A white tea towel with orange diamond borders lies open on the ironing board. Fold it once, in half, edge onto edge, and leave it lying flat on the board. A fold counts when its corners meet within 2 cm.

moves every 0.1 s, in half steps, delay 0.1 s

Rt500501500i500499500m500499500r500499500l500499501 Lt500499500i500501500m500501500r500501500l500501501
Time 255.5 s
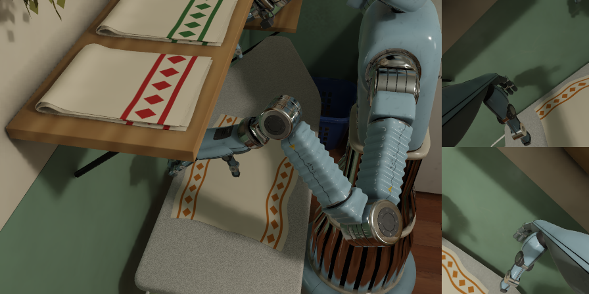C544 R489669518500600500403500523108t516523626i525655627m507655627r489656622l472656603e541626584 L482688431500600500597500477108t516477626i525345627m507345627r489344622l472344603e565693392

R504502501496504499500t500508502i500488500m500488500r500488500l501493503 L502500501t500492502i500512500m500512500r500512500l500507503
R506506502491512495500t500510502i500488500l500491503 Lt500490502i500512500l500509503
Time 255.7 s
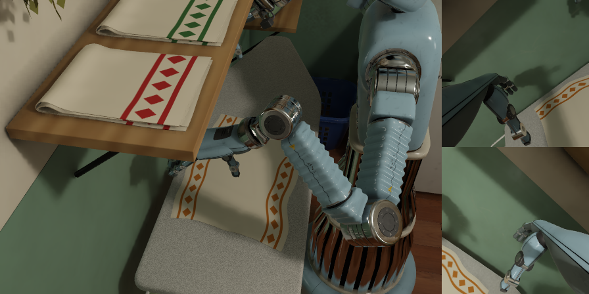C544 R489669518500600500403500524108t516524626i525654627m507654627r489655622l472655604e541626584 L483688431500600500597500477108t516476626i525346627m507346627r489345622l472345604e565693392

R510510501485520494500t500510500i500488500m500488500r500488500l500489501 L502500499t500490500i500512500m500512500r500512500l500511501
R513514499481528493500t500511499i500488500m500488500r500488500l500489499 L504500499t500488500i500512500m500512500r500512500l500511499
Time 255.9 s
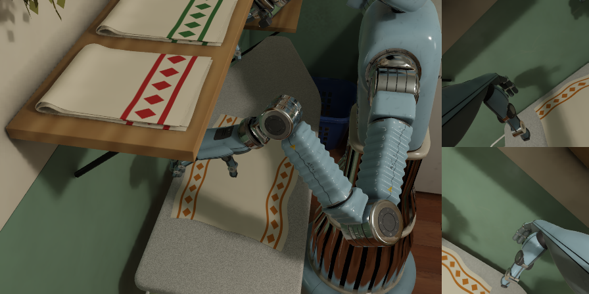C544 R490670518502600495404503529097t516531628i525644627m506644627r489645622l473647607e541627584 L483689431500600500597500477097t516469628i525356627m506356627r489355622l472353607e565693392

R515516500482530491500t500511499i500488500m500488500r500488500l500489499e501488490 L507502498t500489499i500512500m500512500r500512500l500511499
R516518501482530491500t500509499i500488500m500488500r500488500l500489500e503482488 L507502498i500512500m500512500r500512500l500511499
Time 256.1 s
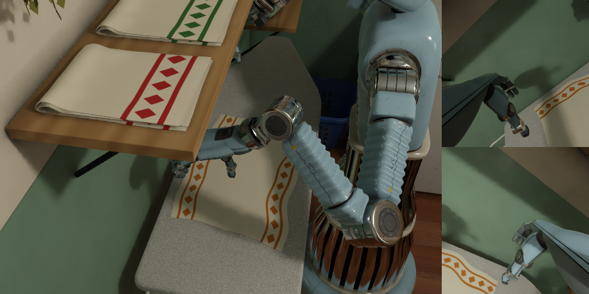C544 R491672517504599487409509539085t516535629i525636627m506637627r489637622l473639606e540628583 L483689431500600500597500477084t516464629i525364627m506363627r489363622l472361606e566693392

R518516501482532491500t500507499i500488500m500488500r500488500l500488500e501486488 L509502496t500494499i500512500m500512500r500512500l500512500
R519518499482532491500t500510500i500495500m500495500r500495500l500495500e503484488 L511504497t500491500i500505500m500505500r500505500l500505500
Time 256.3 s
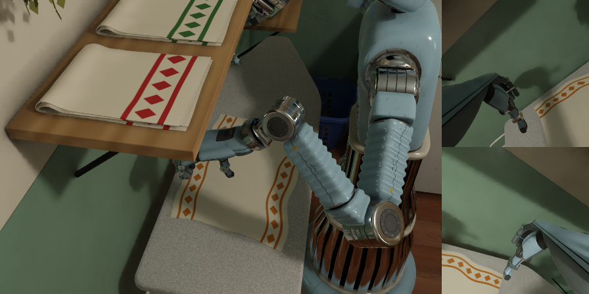C544 R493674517506598479414515549070t516542628i525629627m506629627r489630622l473632606e540626582 L484689430500600500597500477069t516457628i525371627m506371627r489370622l472368606e567694392

R519518499484532491500t500512500i500495500m500495500r500495500l500495500e500492492 L512506495500502500500t500488500i500505500m500505500r500505500l500505500
R519518499484532489500t500508500i500499500m500499500r500497500e497498489 L514506496t500488500i500503500m500503500r500503500
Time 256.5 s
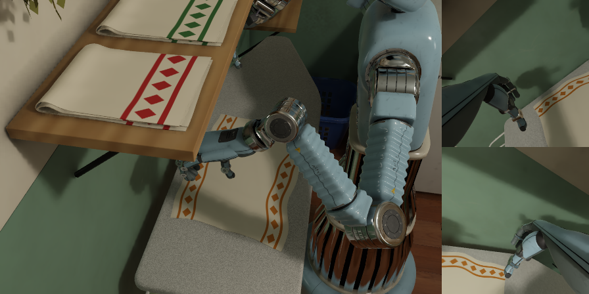C544 R496676516506595470424524561058t516550628i525624627m506625627r489625622l473627606e540624580 L486690429500600500597500476058t516450628i525376627m506375627r489375622l472373606e568695392

R521518500484532489500i500494500m500496500e502486486 L514506496t500498500i500506500m500504500
R523520498486534490500t500504500i500498500m500498500e501488488 L516508494t500497500i500501500m500502500
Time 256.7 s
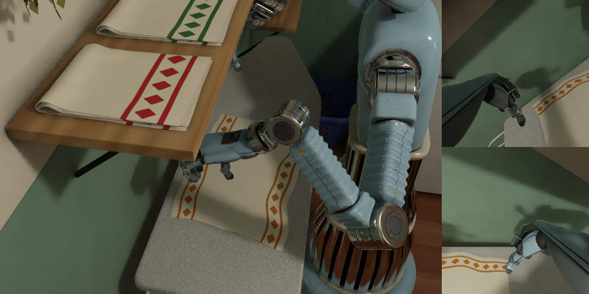C544 R497678516506594465431529566053t516553628i525623627m506623627r489623622l473625606e540624579 L487690429500600500597500476051t516445628i525378627m506378627r489377622l472375606e569696392

R523520498488534490500t500506500i500496500m500498500e495500488 L519506493t500494500i500503500m500502500
R523522498488532490500t500501500i500501500 L519508493t500499500i500499500m501500500
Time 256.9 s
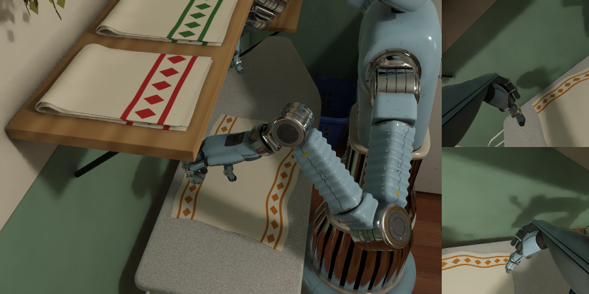C544 R501681515504591458444536575048t516556628i525620627m506621627r489622622l473625606e540623577 L489691428500600500597500476048t516444628i525380627m506379627r489378622l472375606e572698393

R523522498488534490500t500501500 L519508491500502500500t500499500i500499500m500499500
R526522497489534488500 L521510491t500501500m500499500
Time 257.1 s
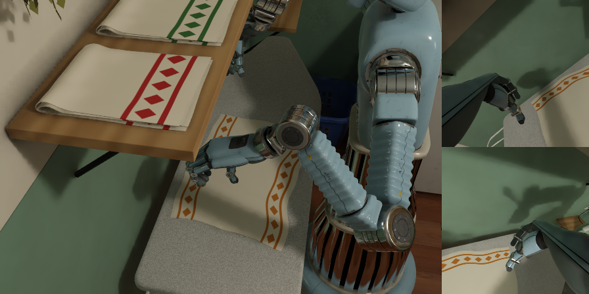C544 R502683515502589455453541578047t516557628i525620627m506621627r489622622l473625606e540623577 L490692427500600500597500476046t516443628i525380627m507379627r489378622l472375606e573698393

R526520495489534488500e498498491 L521510491
R526522495491534489500e503486488 L521512491
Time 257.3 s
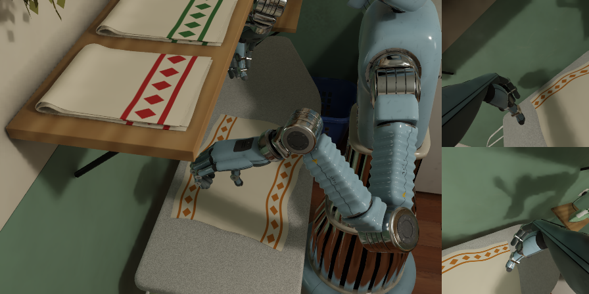C544 R505685514499587451465546582048t516557628i525621627m506621627r489622622l473625606e539624576 L493693426499600500597501475048t516443628i525379627m507379627r489378622l472375606e576700393

R528520496493534490500e501492490 L524512490500502500500
R528520496493534490500e496504493 L524512490
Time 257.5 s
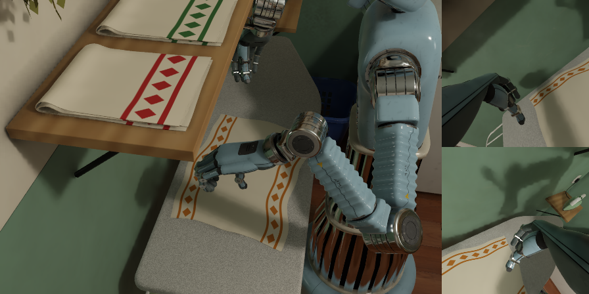C544 R509688513495585448482551584048t516557628i525621627m506621627r489622622l473625606e539623574 L496695425499600500597501475048t516443628i525379627m507379627r489378622l472375606e579703394

R528522496493534488500 L524512490500502500500
R528522496493534488500 L524512490
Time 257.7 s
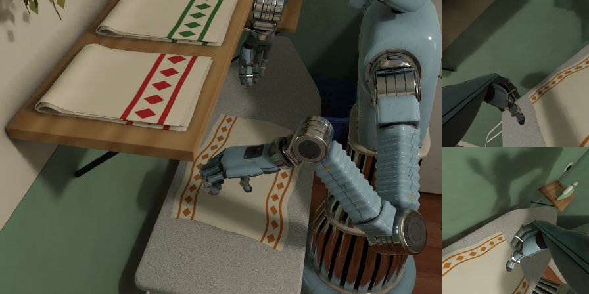C544 R511690513492584446492553584048t516557628i525621627m506621627r489622622l473625606e539623574 L498696424499600500597501474048t516443628i525379627m507379627r489378622l472375606e581704394

R529522494495534488500 L524514490
R531522494495534488500 L526514491500502500500
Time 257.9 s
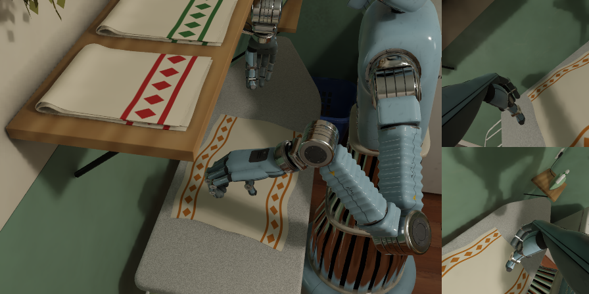C544 R514692512489583446506555583048t516557628i525621627m506621627r489622622l473625606e538625574 L500698423499600500596501474048t516443628i525379627m507379627r489378622l472375606e584706395

R529522494495536488500 L526514491
R529522494495536488500 L524516490
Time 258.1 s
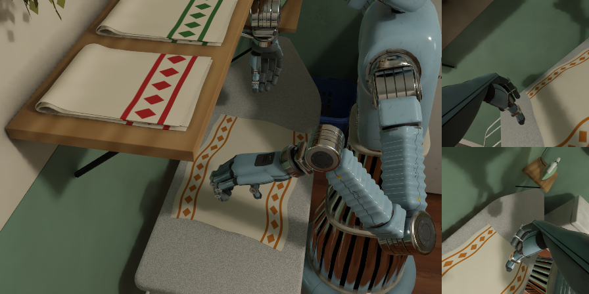C544 R517695511485583446520556580048t516557628i525621627m506621627r489622622l473625606e537626573 L503699422499600500596501473048t516443628i525379627m507379627r489378622l472375606e587708396

R529522494498534487500 L524516490
R531520492498534487500 L526516491500502500500
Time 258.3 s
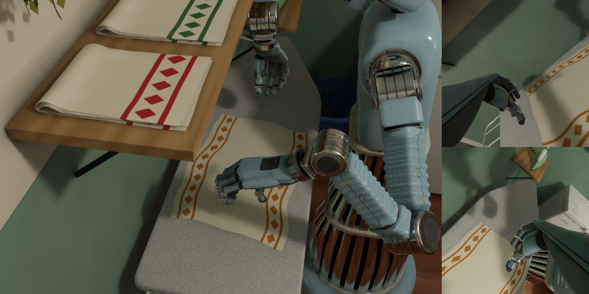C544 R520697511481583447534556576048t516557628i525621627m506621627r489622622l473625606e536628573 L506701420499600500596501473048t516443628i525379627m507379627r489378622l472375606e591709397

R529520492499534487500 L524516490
R529520494499534487500 L524516490500502500500
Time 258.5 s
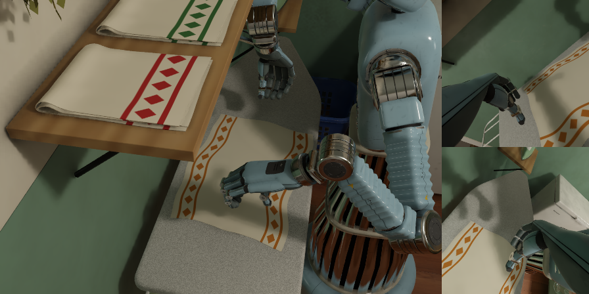C544 R524700509477584450549554568048t516557628i525621627m506621627r489622622l473625606e535630572 L509703419498600501596502472048t516443628i525379627m507379627r489378622l472375606e596712399

R529520494499534487500 L524518490
R529520494499532487500 L522518490
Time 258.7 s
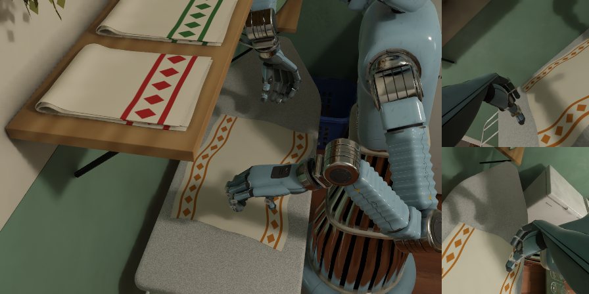C544 R526702509475585453558552563048t516557628i525621627m506621627r489622622l473625606e535631573 L511705418498600501596502471048t516443628i525379627m507379627r489378622l472375606e597712400

R529518492502532486500 L521518491
R527518491502534486500 L519518493500502500500
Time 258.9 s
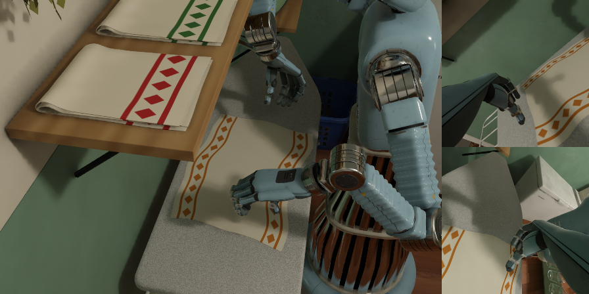C544 R529704508474586456568549555048t516557628i525621627m506621627r489622622l473625606e534633573 L514707417498600501596502471048t516443628i525379627m507379627r489378622l472375606e601714402

R527520491502534486500 L519518493
R527518493504532487500 L519518493
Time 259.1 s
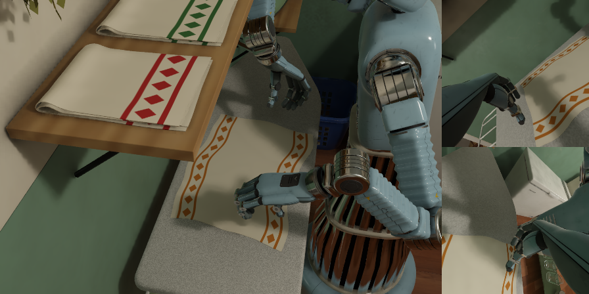C544 R533707507473588462579543543048t516557628i525621627m506621627r489622622l473625606e534635573 L516710416498600501596502470048t516443628i525379627m507379627r489378622l472375606e605716404

R527518493504530487500 L516518494
R526518491504530487500 L514518494500502500500
